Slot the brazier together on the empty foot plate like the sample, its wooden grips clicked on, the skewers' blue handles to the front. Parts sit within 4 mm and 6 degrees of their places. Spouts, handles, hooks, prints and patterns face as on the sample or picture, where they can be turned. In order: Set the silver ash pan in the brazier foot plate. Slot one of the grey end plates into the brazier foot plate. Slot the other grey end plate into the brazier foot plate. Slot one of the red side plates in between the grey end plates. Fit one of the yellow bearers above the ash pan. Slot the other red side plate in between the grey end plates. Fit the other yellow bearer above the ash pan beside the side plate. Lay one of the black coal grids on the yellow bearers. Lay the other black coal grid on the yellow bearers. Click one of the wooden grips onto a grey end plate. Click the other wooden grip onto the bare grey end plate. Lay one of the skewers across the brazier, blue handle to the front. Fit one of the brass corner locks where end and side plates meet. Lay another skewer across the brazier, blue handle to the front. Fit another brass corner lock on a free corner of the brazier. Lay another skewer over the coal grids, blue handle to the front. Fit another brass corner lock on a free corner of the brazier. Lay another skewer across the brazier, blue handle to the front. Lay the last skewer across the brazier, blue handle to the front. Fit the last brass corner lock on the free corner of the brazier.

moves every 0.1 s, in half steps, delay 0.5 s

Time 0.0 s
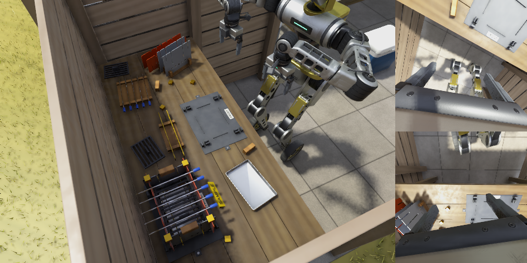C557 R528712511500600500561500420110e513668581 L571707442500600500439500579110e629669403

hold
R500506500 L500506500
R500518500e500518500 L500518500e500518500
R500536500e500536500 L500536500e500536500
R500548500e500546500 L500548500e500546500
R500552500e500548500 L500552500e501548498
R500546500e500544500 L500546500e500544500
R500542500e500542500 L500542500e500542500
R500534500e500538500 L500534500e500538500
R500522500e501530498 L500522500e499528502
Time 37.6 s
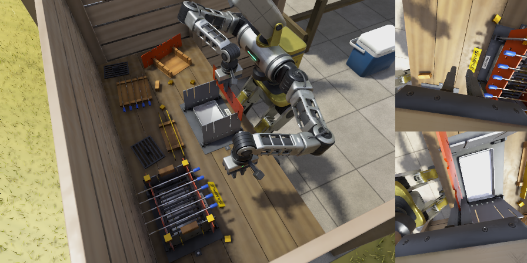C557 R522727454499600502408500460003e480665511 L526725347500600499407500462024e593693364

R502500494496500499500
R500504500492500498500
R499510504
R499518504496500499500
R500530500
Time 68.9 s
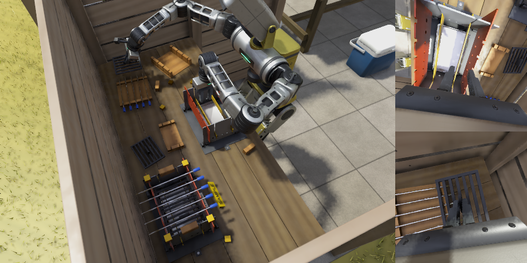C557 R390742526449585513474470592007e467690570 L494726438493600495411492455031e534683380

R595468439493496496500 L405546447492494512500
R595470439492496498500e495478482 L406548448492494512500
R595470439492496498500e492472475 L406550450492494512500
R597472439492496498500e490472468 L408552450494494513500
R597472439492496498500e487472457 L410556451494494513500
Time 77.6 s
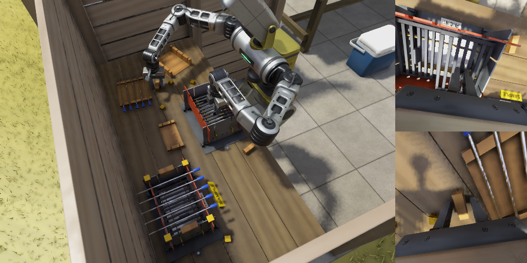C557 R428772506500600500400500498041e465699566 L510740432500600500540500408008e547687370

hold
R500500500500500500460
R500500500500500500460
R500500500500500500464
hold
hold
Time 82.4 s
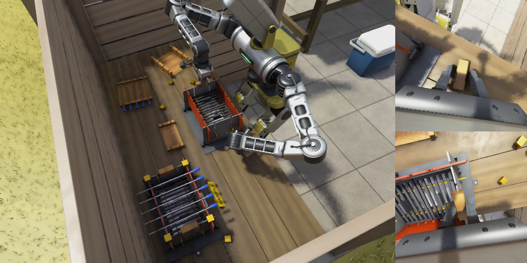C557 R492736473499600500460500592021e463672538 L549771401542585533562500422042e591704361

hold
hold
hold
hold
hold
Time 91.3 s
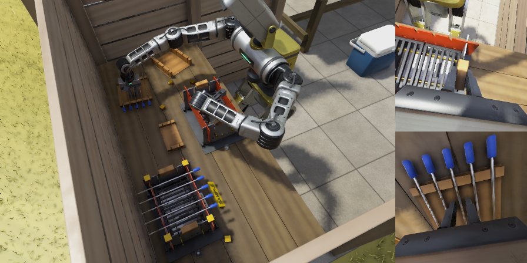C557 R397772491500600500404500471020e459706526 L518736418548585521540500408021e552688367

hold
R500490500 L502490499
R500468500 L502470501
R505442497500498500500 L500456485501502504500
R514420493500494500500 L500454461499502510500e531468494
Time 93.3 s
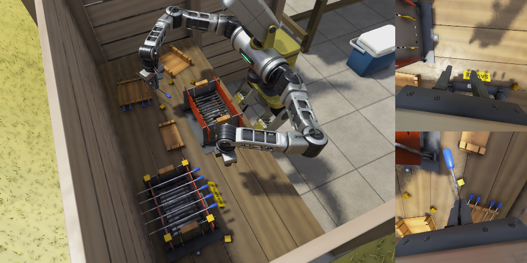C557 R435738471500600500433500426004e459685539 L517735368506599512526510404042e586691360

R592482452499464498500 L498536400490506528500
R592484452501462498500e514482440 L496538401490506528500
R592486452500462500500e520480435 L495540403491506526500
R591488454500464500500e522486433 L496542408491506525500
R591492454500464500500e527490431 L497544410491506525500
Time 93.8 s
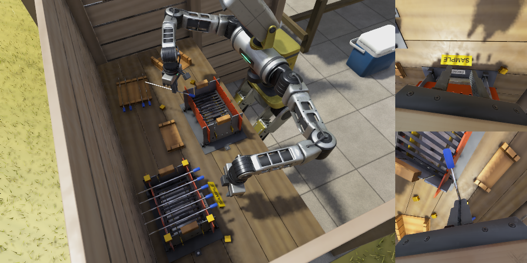C557 R463730457499600501466500406004e460681529 L517745338480598505516509402042e595696361

R592494452500464500500e531490430 L495542426492506521500
R594496453501462498500 L494538453494502513500
R591504456499464498500 L494526478496500507500
R586516457498466499500 L498512491
R567530466500472500500
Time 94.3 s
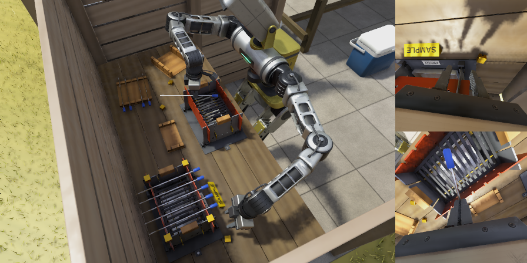C557 R488726444500600500500500400004e465677512 L517755311457590499509503400042e592700361

R536538481500484500500 L498500501
R510532492
R502516501
hold
hold
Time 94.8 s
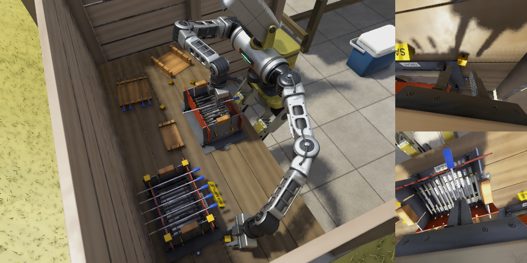C557 R513727432500600500534500406004e474676493 L516763299447585496506500400042e585705360

hold
hold
R499506498 L499512502500502500500
R497514497498502499500 L499524502
R499520498 L499530502
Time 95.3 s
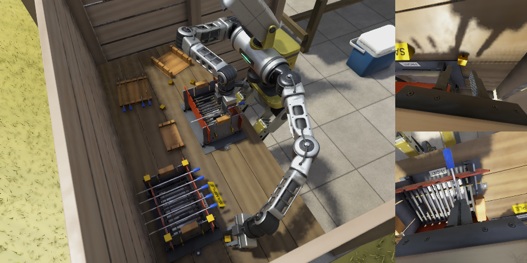C557 R518733430500600500540500408004e477679488 L516763299447585496506500400042e585705360

R500520500 L502526501
R500520500 L502522501
R500518500 L500516500
hold
R500502500
L500500500502500501460
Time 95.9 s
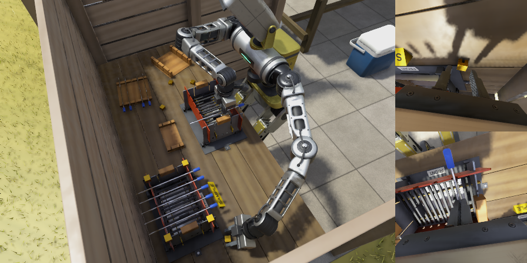C557 R517736429500600499539500408004e476681489 L516768300447585497505500400042e584706360

L500500500502500501460
L500500500500500500473
hold
hold
hold
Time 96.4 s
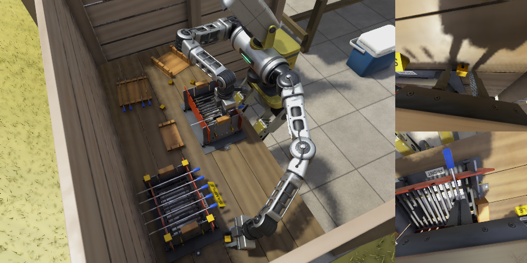C557 R517739429500600499540499408004e476682488 L516771300447585497505500400041e583708360

R500502500500500500518
hold
hold
hold
R500488500 L498488499
R500468500 L500468500
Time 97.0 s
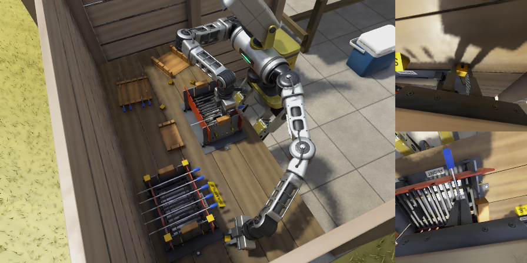C557 R517739429500600499540499408004e476682488 L516771300447585497505500400023e583708360

R493448504499502502500 L500440500
R481434509499508502500 L501416504500502500500
R457444521499518502491 L498404516500506500500
R428472534499528504500 L494404536499512498500
R410498542498534506500 L489412557499518496500
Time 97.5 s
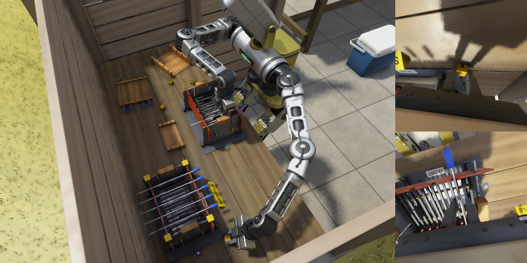C557 R518737429500600499540499408022e476682488 L516769300447585497505500400023e583707360

R404508542496536507500 L486424575500522494500
R406512543496536507500 L485438587498528493500
R405516545496536505500 L484448597498530493500e523482506
R407518545496534505500 L483458601500532494500
R406518543496534505500e480508567 L482464605502534494500
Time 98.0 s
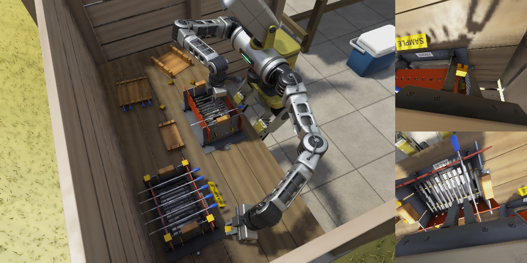C557 R506726435497600499524499403013e472676496 L515746305448586500499499400023e589700360

R406520543495536505500e485506564 L481472607501534496500
R406520543494536507500 L481476607501534496500
R407522543494536507500 L483480607503534497500
R407524543495536505500 L482484605502534499500
R406524543493536504500 L482486605504534499500
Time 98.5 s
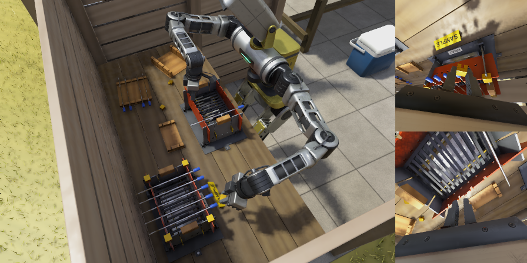C557 R480730447491600497491496400013e463678515 L511731330455589511473498404023e596695361

R406524543492536506500 L482490605504534501500
R405526545492536506500 L481494607504534501500
R406526543490534506500 L482494605506534502500
R406528543491534504500 L484498605505534504500e469492498
R407530543491534504500 L484502605505534504500e465488499
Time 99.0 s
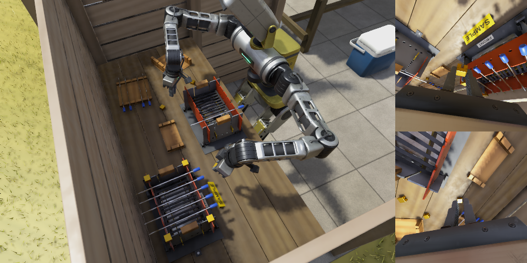C557 R454736459485599495458490410013e460681532 L506725359463590525444500417023e595694361

R407532543491534504500 L482508603507532504500
R407534543490534506500 L482514603507532506500
R408536541490534506500 L485520585507528506500
R410538542490534506500 L491524558505518505500
R412542540489532503500 L496520530503510503500
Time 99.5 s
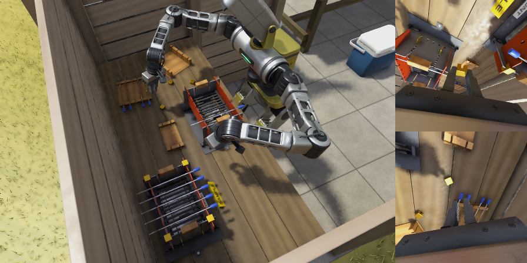C557 R428743470479598493432481429013e459687543 L502724388472588538421501439023e588693360

R417548538489530503500 L499510512
R434548530491524504500
R460542518495516503500
R479528507498508501500 L501500498
hold
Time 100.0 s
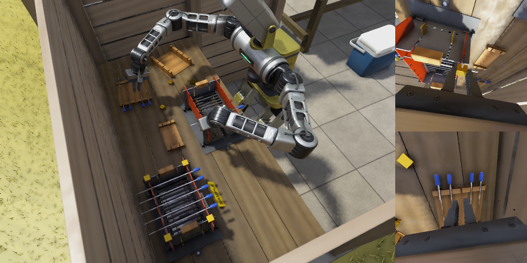C557 R404753482473596492414473457013e459694546 L498729410479585549408500460023e578693360

hold
hold
hold
R498514499 L500508500500498500500
R494528500 L501518498498498499500
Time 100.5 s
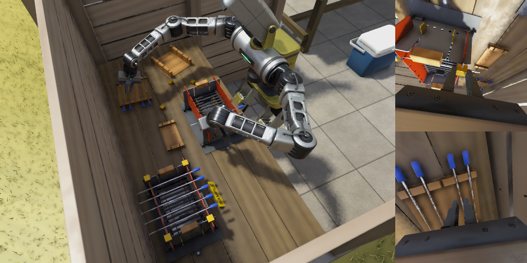C557 R391763488471595491409469473013e458701543 L498730410479585549408500461023e577693360

R492534500 L500524500
R490530497 L500522500
R492524498 L500512500
R494516498
R498508499
hold
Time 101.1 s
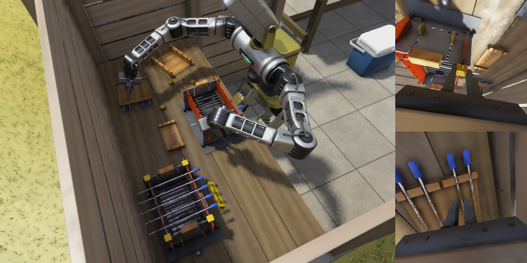C557 R390766488471595491409469473013e458703542 L498732410479585548408500460023e577694360

R500504500500500500487
hold
hold
hold
hold
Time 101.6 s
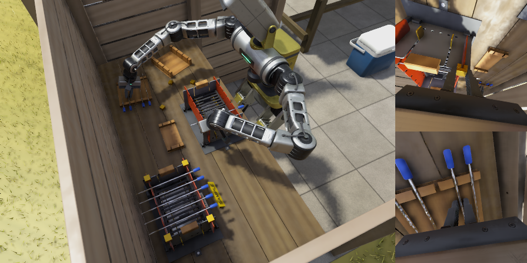C557 R389771488470595491409469473013e458705539 L498735410479585548408500460023e577695360

hold
L500500500500500500520
hold
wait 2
R502492501 L500490500
R504472501 L498474499
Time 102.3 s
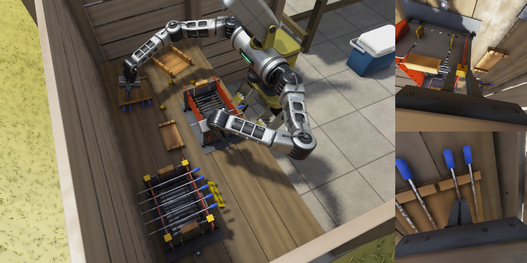C557 R389771488470595491409469473004e458705539 L498735410479585548408500460023e577695360

R508442500500498500500 L500454492498500499500
R511414499500496500500e500452516 L502436478495500496500e498490499
R527406493502490499500 L502436455487500494518e493466504
R554412486505480497500 L501454426476500489500
R574428481505470495500 L505472406470500488500
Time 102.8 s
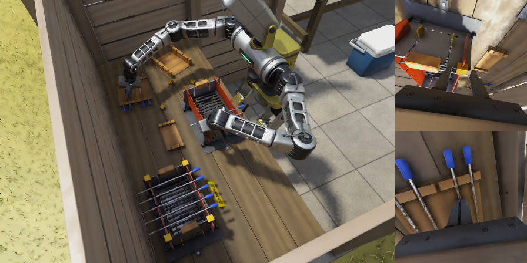C557 R389770488471595491409469473004e458705540 L498733410479585548408500460043e577695360

R582440479506466493500 L505486398469500485500
R587452476504464493500 L505494396469500485500
R587460476504464495500 L505502398468500487500
R587466478504464495500 L504514400468500487500
R587468476504462495500 L503524404470500488500e489492503
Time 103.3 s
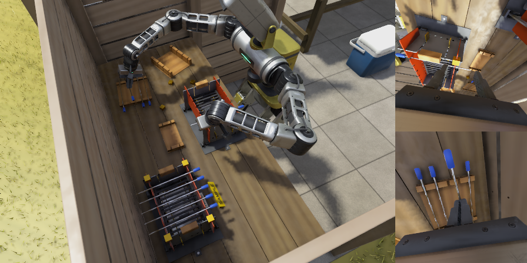C557 R397749486472596490412470462004e459694546 L498719398484592537408500460061e576688361

R587472476502462494500 L504530422476500489500
R587476476502464494500 L502532453485500494500
R589478477501464496500 L501528480493500496500
R587480476501464496500 L500514492496500499500
R587482476499464496500
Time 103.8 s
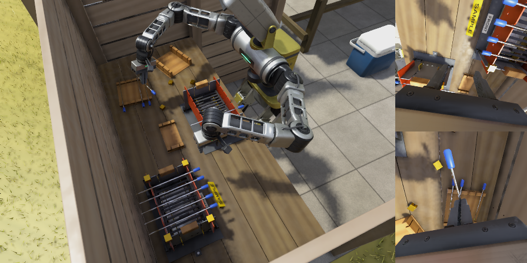C557 R421737480481597486429476434004e461688553 L500719370496599510408500460061e572685362

R587484476499462498500e502484494
R587486476499462498500
R587486476497464497500
R587490478497464497500
R587492478497464497500
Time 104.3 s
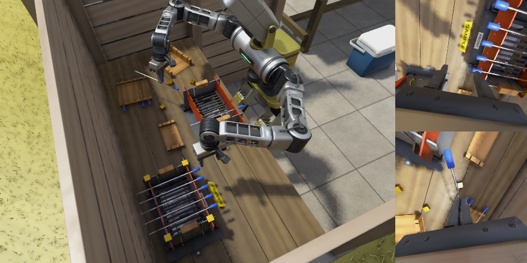C557 R445730473490598482455479413004e462685554 L500725361500600500408500460061e571685362

R587492476496464499500
R587494476496464499500
R587498478494464498500
R587502478494464498500
R587508478494464500500e496494460
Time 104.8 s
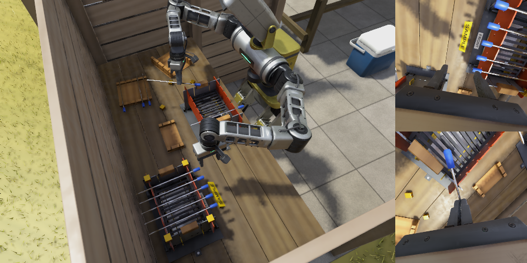C557 R468727467498597478487478403004e462683551 L500725361500600500408500460061e571685362

R585514476492464500500e497496456
R572522480492470500500
R549528488494480498500
R526526495498490499500
hold
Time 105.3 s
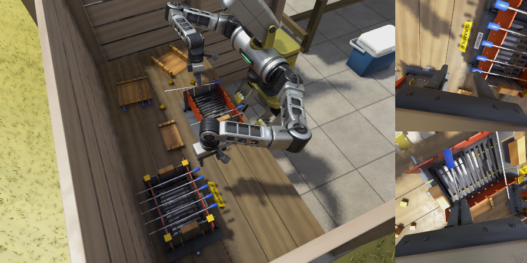C557 R492726461507596474520473406004e460682542 L500725361500600500408500460061e571685362

R501502498
hold
R500500500
R498504499
R497510497
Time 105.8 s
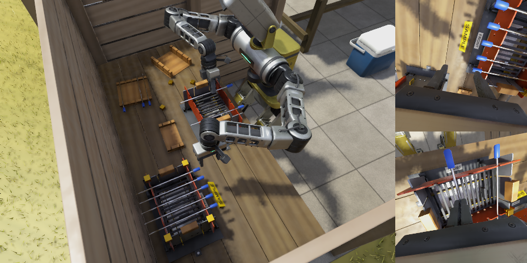C557 R506732457512595472538469413004e460683533 L500725361500600500408500460061e571685362

R495516496500502500500
R499520498
R500520500
R500518500
R500514500
hold
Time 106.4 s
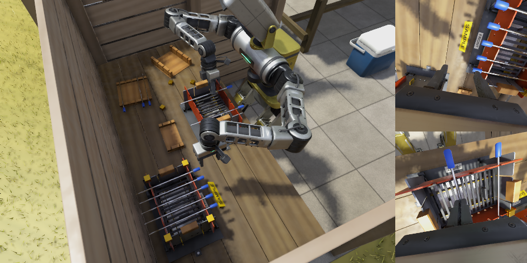C557 R506734456512595472538469413004e459684532 L500725361500600500408500460061e571685362

hold
hold
hold
R502502501500500500510
hold
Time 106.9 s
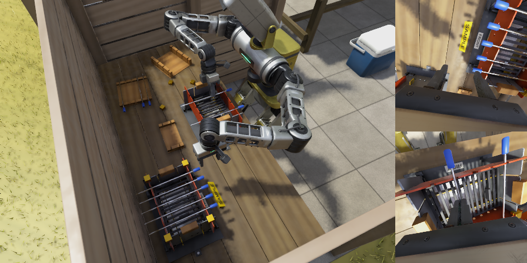C557 R506738456512595471537469413004e459686532 L500725361500600500408500460061e571685362

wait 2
R500496500
R500476500
R496454501500502500500
R472440505504510499500
R446440508509522498528
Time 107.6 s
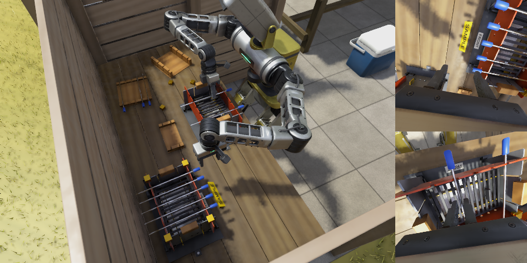C557 R506739456512595472537469412014e459686532 L500725361500600500408500460061e571685362

R427460511512530495500
R418482513514534495500
R411500513516536496500e502496523
R411508513515536498500e502494521
R411516513513536499500
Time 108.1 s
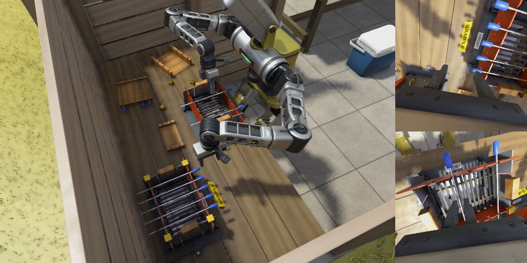C557 R503730457511595472534470411014e460682534 L500725361500600500408500460061e571685362

R413522514513536499500
R413530514513538499500
R413536514512538501500
R411546513512536501500
R413556514512536501500
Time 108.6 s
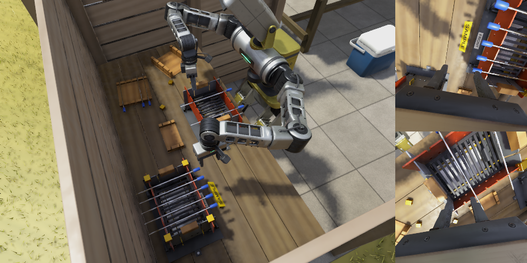C557 R481725460508598482504481402042e461680540 L500725361500600500408500460061e571685362

R418568513512534503500
R427580511511532505500
R440592508507526504500
R457594507505518504500
R474578503501510502500e497530489
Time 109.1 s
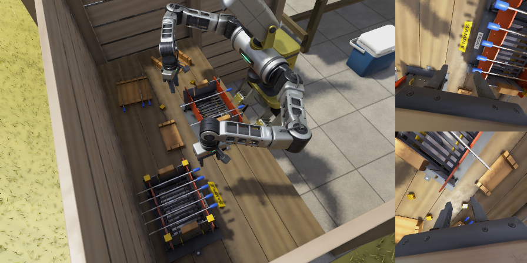C557 R458734464504600491469493405042e460684541 L500725361500600500408500460061e571685362

R490556499499504502500e498518491
R498528499
R500510500
hold
hold
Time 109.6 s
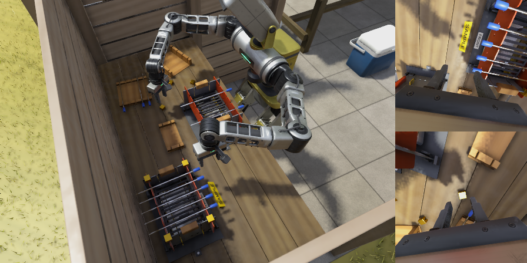C557 R440754467501600499447500416042e458694537 L500725361500600500408500460061e571685362

R502510501502500501500
R501520502
R501526502
R500526500
R500522500
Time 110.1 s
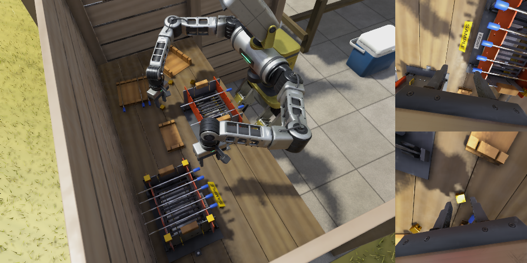C557 R438764467500600499444499417042e458696536 L500725361500600500408500460061e571685362

R500514500
R500506500
hold
R500500500500502500460
R500500500500502500460
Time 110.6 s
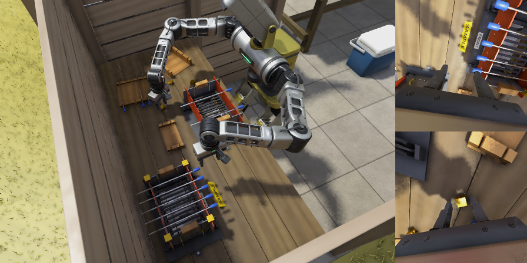C557 R438770468500600500444500417042e458698535 L500725361500600500408500460061e571685362

R500500500500500500460
hold
R500498500
R500480500
R502456499
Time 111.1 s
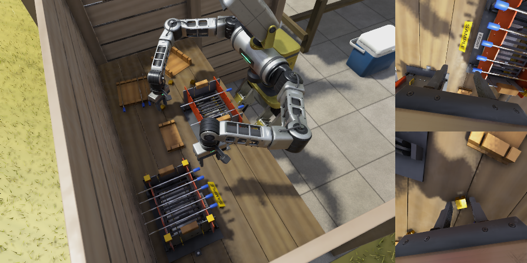C557 R438771468500600500443500418025e458699535 L500725361500600500408500460061e571685362

R506426500500502500500
R513406499500506500500
R528400497501512498500
R542404497501520498500
R557412497500526500500
R568420496500530500500e510452503
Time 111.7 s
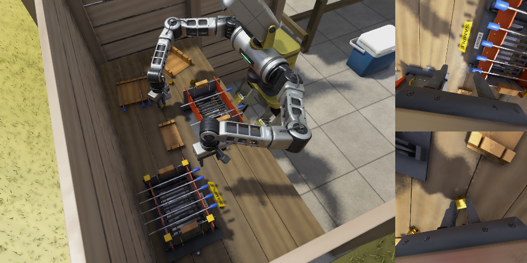C557 R439767468500600500444500417022e458697536 L500725361500600500408500460061e571685362

R576432494500534500500e511454499
R581446493501536498500e510460494
R581462493501538498500
R576476494501536498500
R559496495500528500500
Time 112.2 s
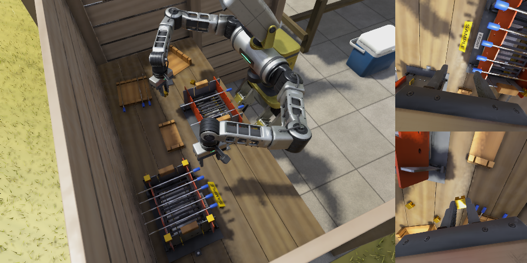C557 R448741467500600500432500426022e459686538 L500725361500600500408500460061e571685362

R538512496500518500500
R519514499
hold
hold
hold
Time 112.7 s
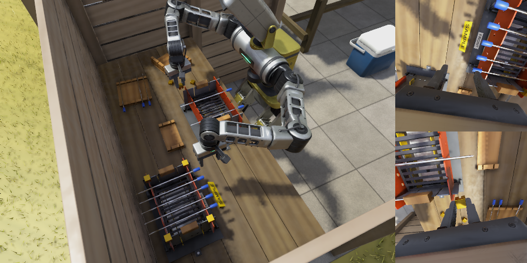C557 R469728465500600500412500453022e462676537 L500725361500600500408500460061e571685362

R500506500500502500500
R499512502502502501500
R499518502
R500518500
R500516500
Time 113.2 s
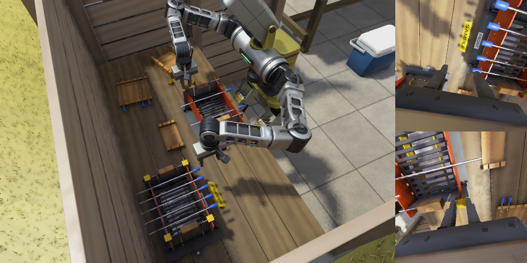C557 R474730465500600500408500460022e462675536 L500725361500600500408500460061e571685362

R500514500
R500510500
hold
hold
R500506500500500500520
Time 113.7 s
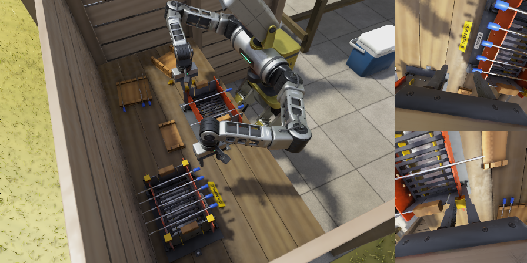C557 R474734465500600501408500460022e461677535 L500725361500600500408500460061e571685362

hold
hold
hold
R502490501
R502468501
R480460511500500500480
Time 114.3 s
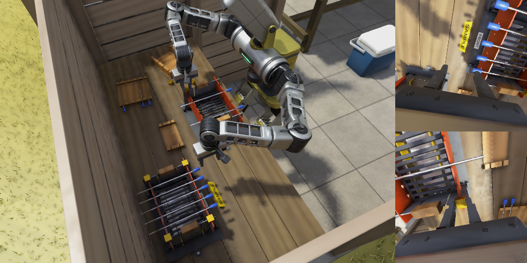C557 R474735465500600501408500461039e461678535 L500725361500600500408500460061e571685362

R442476530500504500500
R414502543500506500500
R404524547500506500500
R404538547500504500500e500524546
R406544547500504500500
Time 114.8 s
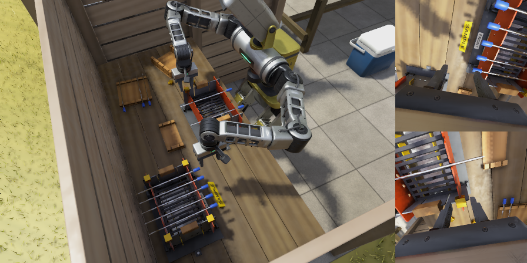C557 R474732465500600501408500461042e461676535 L500725361500600500408500460061e571685362

R409548546500506500500
R409552546499506502500
R411556544499506502500
R414560543
R416562542500504500500
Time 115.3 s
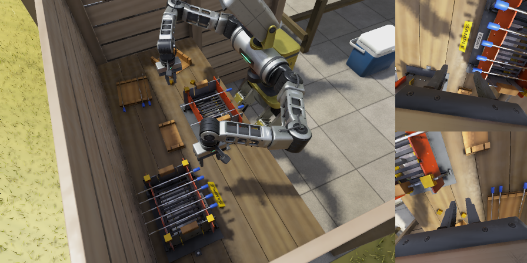C557 R453734475500600501407501464022e461680547 L500725361500600500408500460061e571685362

R421566539500506500500
R436564530
R459554520499502502500
R481536509
R493514502
